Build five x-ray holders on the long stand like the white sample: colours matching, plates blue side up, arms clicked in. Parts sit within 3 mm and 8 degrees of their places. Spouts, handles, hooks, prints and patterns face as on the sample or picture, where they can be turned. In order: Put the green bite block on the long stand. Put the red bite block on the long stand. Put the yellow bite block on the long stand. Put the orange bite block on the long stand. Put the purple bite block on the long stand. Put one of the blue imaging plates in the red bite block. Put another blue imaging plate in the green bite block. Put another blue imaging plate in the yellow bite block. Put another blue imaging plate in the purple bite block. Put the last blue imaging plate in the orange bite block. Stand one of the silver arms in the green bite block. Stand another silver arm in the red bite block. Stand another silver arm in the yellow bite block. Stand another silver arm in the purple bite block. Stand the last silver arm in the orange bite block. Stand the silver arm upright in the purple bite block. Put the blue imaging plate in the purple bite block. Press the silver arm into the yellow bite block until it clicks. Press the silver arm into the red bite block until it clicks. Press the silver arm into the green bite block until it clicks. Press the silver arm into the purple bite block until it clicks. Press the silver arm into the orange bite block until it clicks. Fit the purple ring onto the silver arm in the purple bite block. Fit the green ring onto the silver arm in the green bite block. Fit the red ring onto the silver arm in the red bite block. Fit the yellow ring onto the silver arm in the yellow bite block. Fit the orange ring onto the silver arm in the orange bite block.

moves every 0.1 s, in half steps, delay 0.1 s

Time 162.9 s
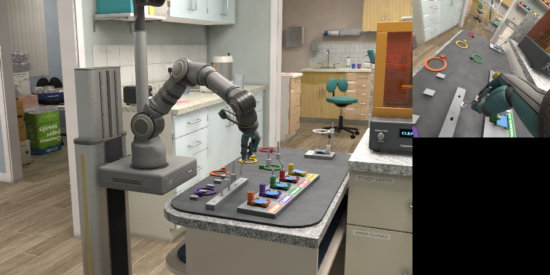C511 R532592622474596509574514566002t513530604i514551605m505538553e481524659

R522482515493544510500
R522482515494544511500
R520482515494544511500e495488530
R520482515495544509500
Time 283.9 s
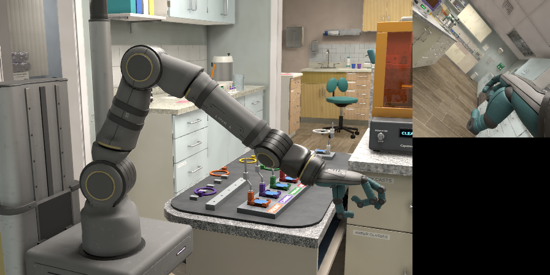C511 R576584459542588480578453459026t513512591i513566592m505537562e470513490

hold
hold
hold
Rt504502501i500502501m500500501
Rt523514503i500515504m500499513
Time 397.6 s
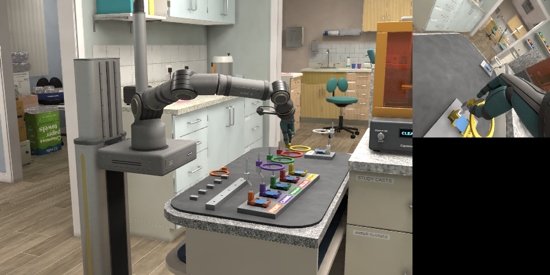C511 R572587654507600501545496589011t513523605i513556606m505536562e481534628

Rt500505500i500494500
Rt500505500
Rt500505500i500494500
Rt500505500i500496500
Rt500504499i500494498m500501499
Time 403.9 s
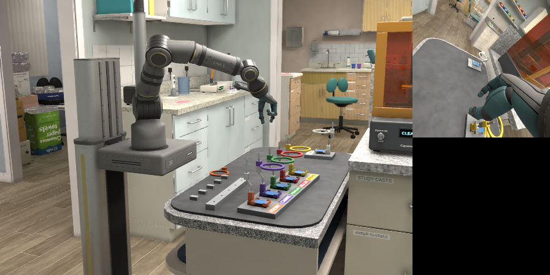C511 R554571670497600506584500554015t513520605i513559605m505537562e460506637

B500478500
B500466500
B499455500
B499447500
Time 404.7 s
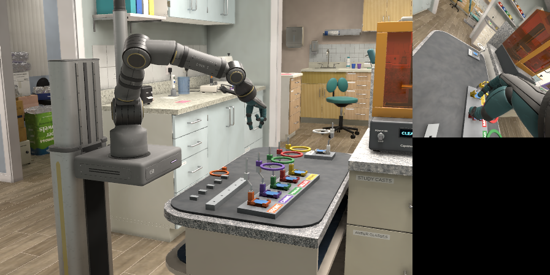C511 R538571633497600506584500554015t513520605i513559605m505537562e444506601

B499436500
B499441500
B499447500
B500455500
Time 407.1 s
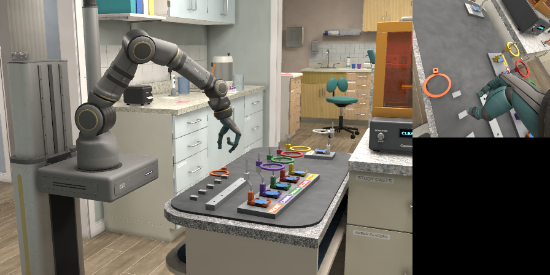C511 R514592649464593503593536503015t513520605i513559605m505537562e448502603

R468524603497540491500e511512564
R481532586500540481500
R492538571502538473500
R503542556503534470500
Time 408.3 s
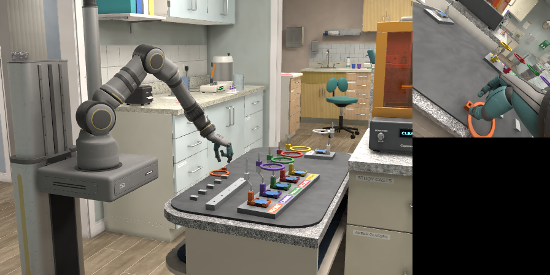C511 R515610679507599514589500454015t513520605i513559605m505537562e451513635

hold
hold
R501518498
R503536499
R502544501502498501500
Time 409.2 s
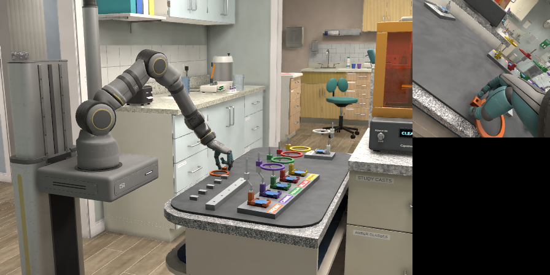C511 R515618679507599514589500454015t513520605i513559605m505537562e453517637

hold
hold
Rt500505500i500496500
hold
Rt500505500
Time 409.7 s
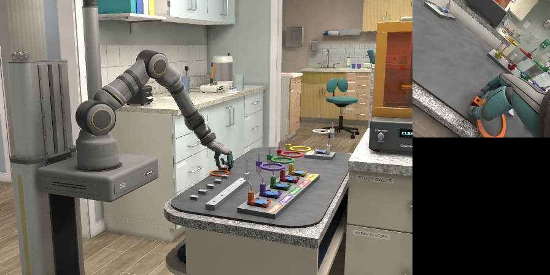C511 R515618679507599514589500454011t513523605i513556605m505537562e453517637

Rt500505500i500496500
Rt500505500i500496500
Rt500505500
Rt500505500i500496500
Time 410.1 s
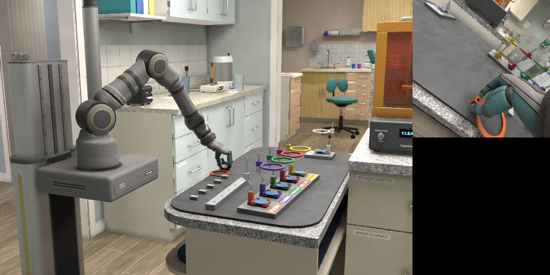C511 R515618679507599514589500454005t513527605i513553605m505537562e453517637

Rt500501500i500499500
Rt500506498i501494498m500500499
Rt501511496i502489496m500500497
Rt501513495i502487496
Ri502488496m500500497
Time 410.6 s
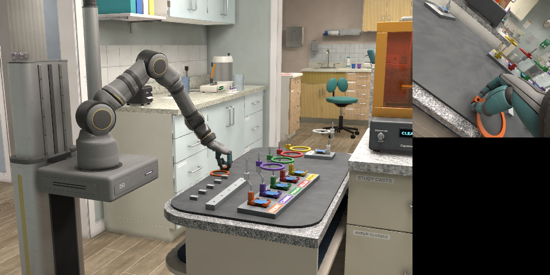C511 R515618679507599514589500454002t513530605i513551605m505537561e453517637

R499490497t501513495i502487496m500500497
R500474494499500502500
R500452481496498507500m500500497
R499432462491494516500
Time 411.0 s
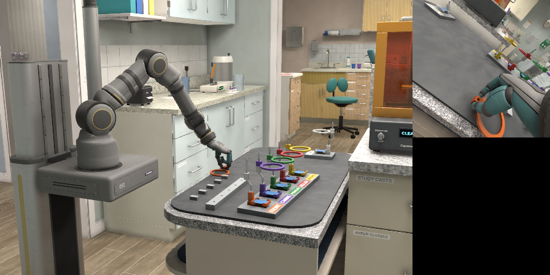C511 R515616679506599514589501454001t513530604i513551605m505537557e453514635

R497416442486490523500
R493402429484488531500m500500498
R489396421483484533500
R487392421483480533500
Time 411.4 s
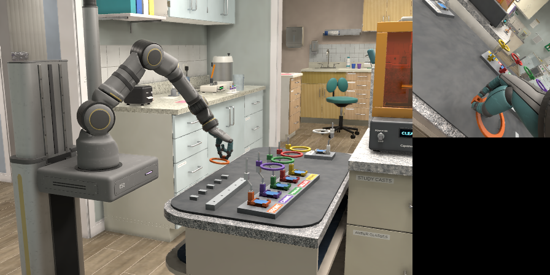C511 R513600668491599506591510459001t513530604i513551605m505537555e449505624

R482394419484474531500t501512496i502487495m500501498
R477394419487470529500
R471398418490466524500
R469404419493462521500
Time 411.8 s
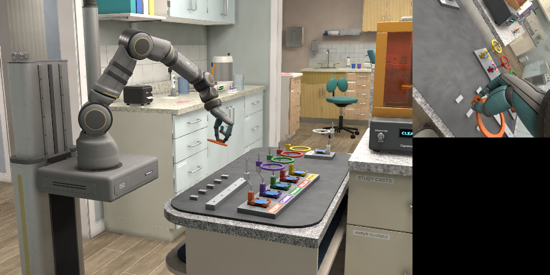C511 R510581654474596494593524473002t513530604i514551605m505538553e440498614

R467416418499458516500
R468428423502456513500
R473442425506456508500
R481454427506458506500
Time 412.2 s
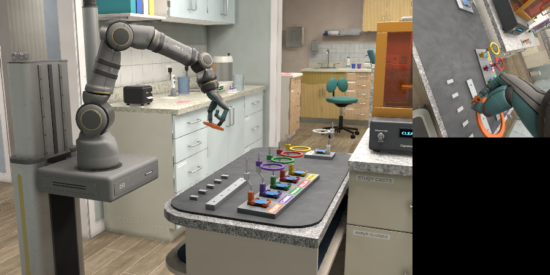C511 R503567640467593486595532497002t513530604i514551605m505538553e425492609

R490468426510458503500
R496478425512460502500
R505488424513460498500
R513494420514460496500
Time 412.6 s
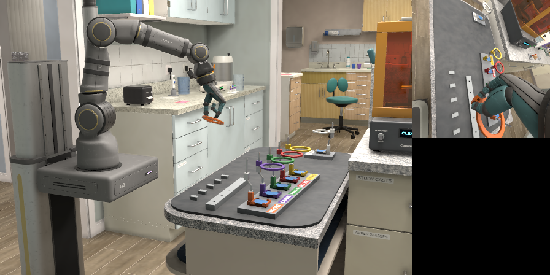C511 R502561627470594484591533524002t513530604i514551605m505538553e417491608

R522500417516460495500
R529506415516460495500
R535512410518460495500
R542518406519460493500
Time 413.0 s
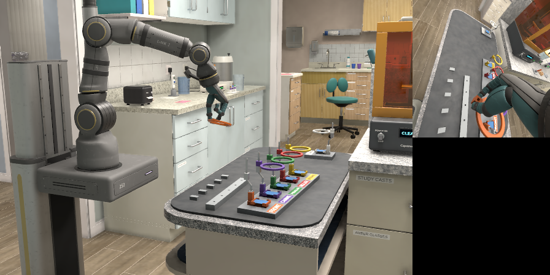C511 R506561612477596487583527548002t513530604i514551605m505538553e422492605

R548522402521460494500
R555524400521460492500
R560528397521460492500
R564530396523460493500
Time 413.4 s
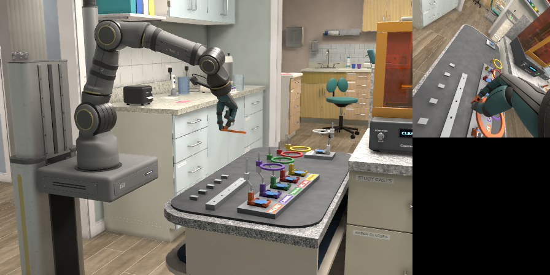C511 R515565595483598495569516570002t513530604i514551605m505538553e436497594

R563532398523462495500t502513496
R561534406520466496500
R546540427516474497500
R526544458
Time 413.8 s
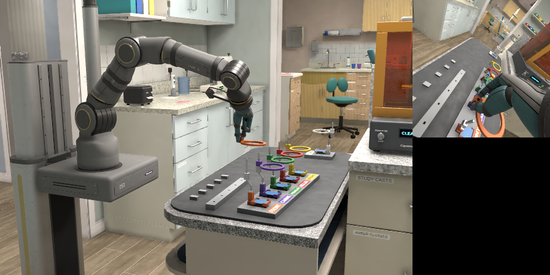C511 R526571578485599505551503586002t513530604i514551605m505538553e453513580

R510538482
hold
R500508500500500500500
R500500500
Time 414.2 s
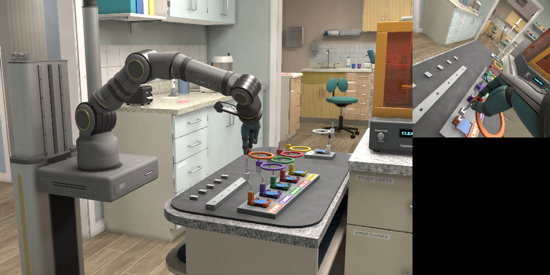C511 R529577574486599507548500588002t513530604i514551605m505538553e455516578

hold
hold
R498502499501500496500
R496506499504500493500
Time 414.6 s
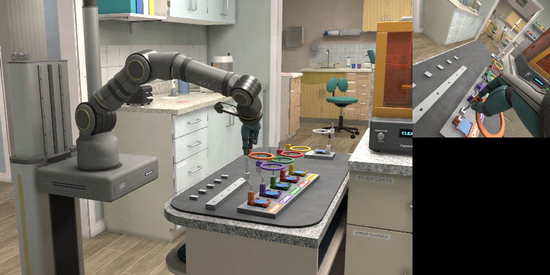C511 R529577574486599507548500588002t513530604i514551605m505538553e456517578

R496510499505500491500
R496516499
R498520499
R498522499
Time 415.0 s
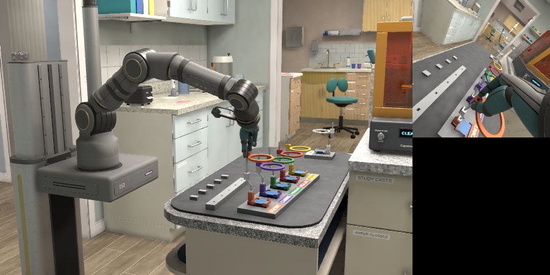C511 R528580574490599510548496588002t513530604i514551605m505538553e454516577

hold
hold
R501506498
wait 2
R501512498500498500500t502515494i502486495
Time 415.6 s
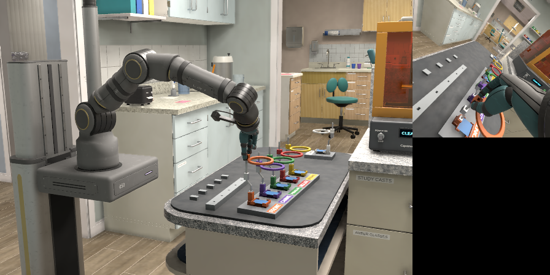C511 R528581574490599510548496588002t514530604i514551605m505538553e454516576

R501518498499496502500t502518493i502484494
R501518498i502483493
Ri503483493
hold
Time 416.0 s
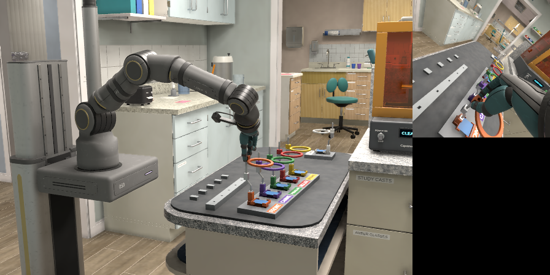C511 R528582574490599509546496589001t514530604i513551605m505538553e455517576

hold
R500512500498498499500
R498514499497496497500
R498516499495494494500
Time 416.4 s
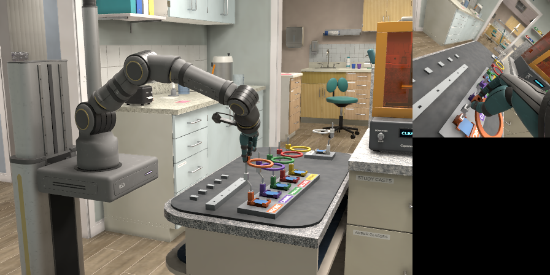C511 R528583574491599508545497589001t514530604i513551605m505538553e455517576

R501520498497494495500
R501524498
R501528498
R501524498
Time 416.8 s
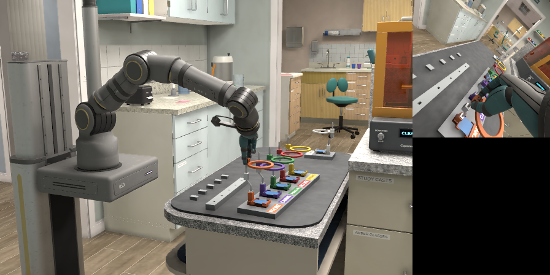C511 R528585574493599507543497590001t514530604i513551605m505538553e455517576

R501518498
hold
hold
hold
R500518500498502499500
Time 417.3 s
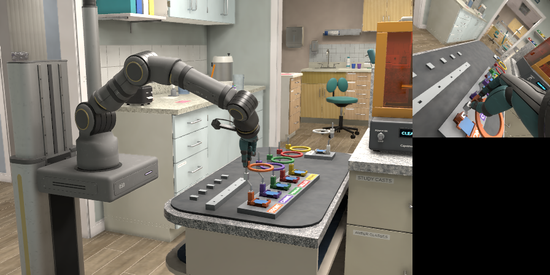C511 R528586574493599507543497590001t514530604i513551605m505538553e455518576

R502526501496502499500
R502530501
R503530499
hold
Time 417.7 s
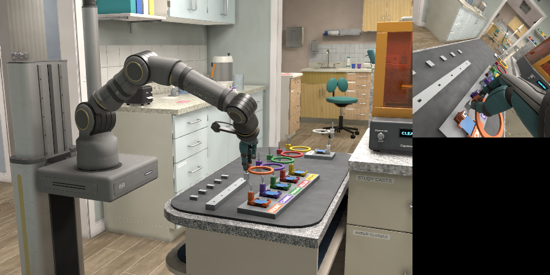C511 R529589574494600506544498590001t514530604i513551605m505538553e455518576

hold
hold
hold
R501516498
R501522498500502500500
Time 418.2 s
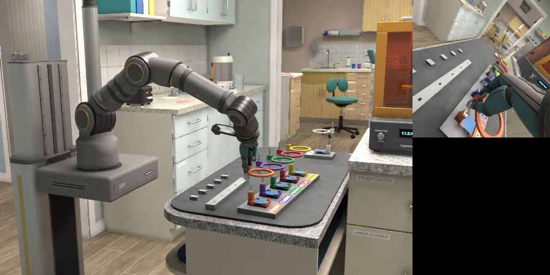C511 R529591574494600506543498590001t514530604i513551605m505538553e456518576

hold
Rt500517493
hold
R501514498
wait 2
R501508498
R501502498
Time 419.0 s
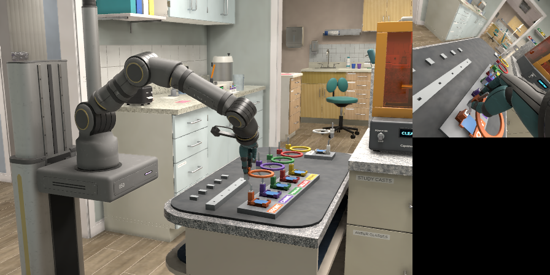C511 R529591574494600506544497590001t514530604i513551605m505538553e456518575

R501502498
R501502498
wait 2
Rt500509497i501491497
Rt500501500i500499500
Rt500499500i500501500
Rt500498500i500502500
Rt500498500i500502500
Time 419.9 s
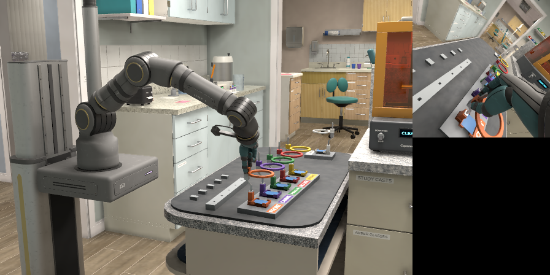C511 R529591574494600506544497590004t514529604i513552605m505538553e456518576

Rt500497500i500503500
Rt500489500i500509500m500499503
Rt499490500i500508500m500499506
Ri500505500m500498506
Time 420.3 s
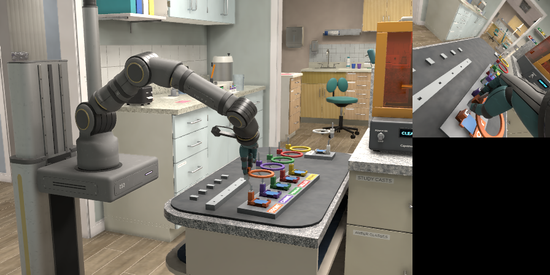C511 R529592574494600506544498590012t514523604i513558605m505537554e456518576

Rm500499506
Rm500500504
Rm500501503
hold
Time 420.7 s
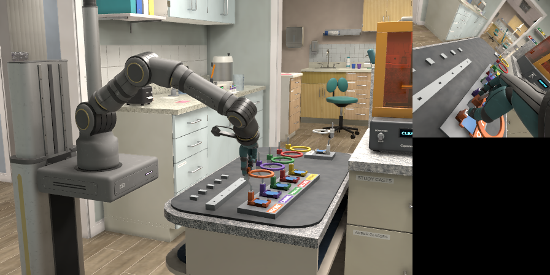C511 R529592574494600506544498590019t513517604i513561605m505536561e456518576

hold
R498488499
R498468499
R499444497
R501430498
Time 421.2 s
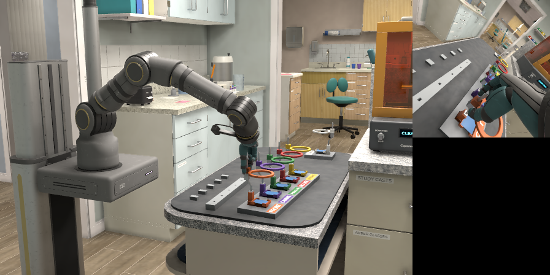C511 R529588574494600506544498590019t513517604i513561605m505537562e455516576

R498426499500502500500
R496432501500504500500
R489446501500514500500
R482466498501526503500
